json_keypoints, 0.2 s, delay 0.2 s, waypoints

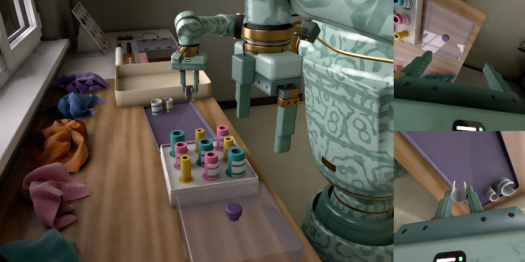R 431 -410 131, 0 -1 -100, 88 -47 0, 31. L 527 228 309, 0 0 -100, 0 100 0, 110. Base. Camera 774 638 552, -29 -83 -47, -94 34 -2
{"right": {"points": [431.2, -407.9, 250.8, 408.4, -397.4, 130.7, 453.6, -421.6, 130.9]}, "left": {"points": [527.5, 228.4, 429.2, 527.4, 293.4, 309.2, 527.5, 163.4, 309.1]}, "base": [0.0, 0.0, 0.000]}

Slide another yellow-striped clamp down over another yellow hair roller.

{"right": {"points": [458.9, -323.9, 286.4, 441.1, -310.0, 166.3, 475.4, -341.1, 166.5]}, "left": {"points": [527.6, 228.6, 428.9, 527.5, 293.6, 308.9, 527.7, 163.6, 308.9]}, "base": [0.3, 0.5, 0.000]}
